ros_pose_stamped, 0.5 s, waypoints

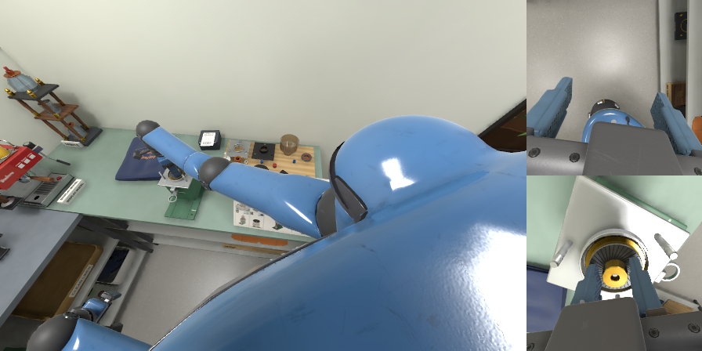R 702 -23 1004, 0 0 -100, -99 15 0, 35. L 375 387 920, 29 18 -94, 50 -86 -1, 94. Base. Head -38 55. Camera 87 -44 1636, 45 -35 -82, -62 -79 0
right_pose: {position: {x: 0.7020, y: -0.0235, z: 1.0037}, orientation: {x: -0.651, y: 0.759, z: 0.001, w: 0.002}}
right_gripper: {position: 0.0352}
left_pose: {position: {x: 0.3753, y: 0.3867, z: 0.9200}, orientation: {x: -0.951, y: -0.255, z: -0.166, w: 0.048}}
left_gripper: {position: 0.0940}
base: {forward: 0.0000, left: 0.0000, turn_left: 0.000}
head: {pan: -0.663, tilt: 0.960}

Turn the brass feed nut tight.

right_pose: {position: {x: 0.7013, y: -0.0237, z: 1.0041}, orientation: {x: -0.941, y: 0.338, z: -0.002, w: 0.002}}
left_pose: {position: {x: 0.3755, y: 0.3866, z: 0.9201}, orientation: {x: -0.951, y: -0.255, z: -0.167, w: 0.048}}
